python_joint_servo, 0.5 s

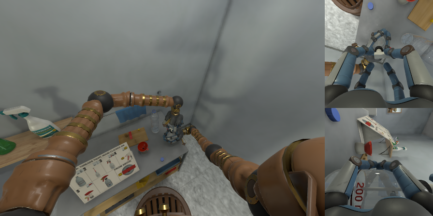R joints 34 29 -54 34 113 -99 -80, 579 -97 133, -16 99 1, 69 11 71, 4, tips 0 -18 174, 5 -4 173, -5 6 173, -20 2 171. L joints 3 79 -105 88 79 -76 -6, 589 -165 281, 1 2 -100, 5 100 2, 50, tips 0 35 179, 35 0 179, 0 -35 179, -35 0 179. Torso joints 574. Base. Camera 118 -14 1037, 67 -9 -74, -14 -99 0
right.servo_j([0.594, 0.514, -0.937, 0.596, 1.974, -1.728, -1.395])
right.gripper.move(0.004)
right.move_thumb(0.000, -0.018, 0.174)
right.move_index(0.005, -0.004, 0.173)
right.move_middle(-0.005, 0.006, 0.173)
right.move_ring(-0.020, 0.002, 0.171)
left.servo_j([0.058, 1.387, -1.825, 1.531, 1.377, -1.331, -0.096])
left.gripper.move(0.050)
left.move_thumb(0.000, 0.035, 0.179)
left.move_index(0.035, 0.000, 0.179)
left.move_middle(0.000, -0.035, 0.179)
left.move_ring(-0.035, 0.000, 0.179)
torso.move(0.574)
base.move(0.000, 0.000, 0.000)

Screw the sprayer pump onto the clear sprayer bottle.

right.servo_j([0.594, 0.515, -0.938, 0.595, 1.972, -1.725, -1.396])
right.gripper.move(0.000)
right.move_thumb(0.000, -0.008, 0.168)
right.move_index(-0.013, 0.000, 0.161)
right.move_middle(0.000, -0.013, 0.160)
right.move_ring(-0.009, 0.000, 0.166)
left.servo_j([0.036, 1.326, -1.871, 1.459, 1.339, -1.272, -0.080])
left.gripper.move(0.037)
left.move_thumb(0.000, 0.027, 0.179)
left.move_index(0.026, 0.000, 0.179)
left.move_middle(0.000, -0.026, 0.179)
left.move_ring(-0.026, 0.000, 0.179)
torso.move(0.575)
